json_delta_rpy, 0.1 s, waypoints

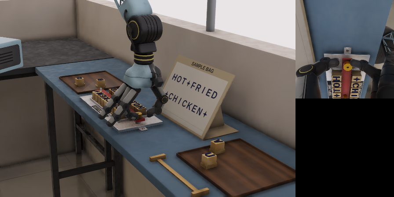R 395 -387 35, -2 1 -100, -84 54 2, 28, tips 0 -27 157, 30 122 159, 0 25 160, -30 125 157. Camera -700 -1039 535, 82 47 -33, 50 -87 0

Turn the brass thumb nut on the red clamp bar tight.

{"arm": {"position": {"x": 22.4, "y": 20.7, "z": -0.3}, "rotation": {"roll": 0.0, "pitch": 0.1, "yaw": 0.0}, "grip": 0.13, "thumb": {"thumb_x": 0.0, "thumb_y": 0.0, "thumb_z": 1.0}, "index": {"index_x": 0.0, "index_y": 3.1, "index_z": -3.1}, "middle": {"middle_x": 0.0, "middle_y": -1.0, "middle_z": -0.6}, "ring": {"ring_x": 0.0, "ring_y": -1.1, "ring_z": 1.5}}}
